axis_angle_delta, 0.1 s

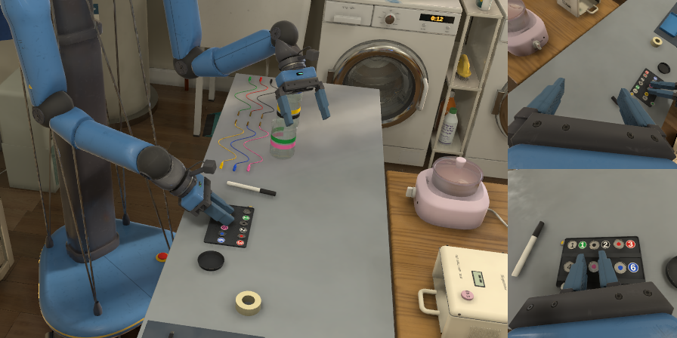R 555 -17 24, 51 56 -66, 74 -68 0, 24. L 549 258 190, 67 -26 -69, -36 -93 0, 94. Camera 1404 -853 967, -56 61 -56, 71 70 6

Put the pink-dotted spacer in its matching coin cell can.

right position: 0.0 0.0 0.2; gripper: 3.0
left position: 0.0 0.0 0.0
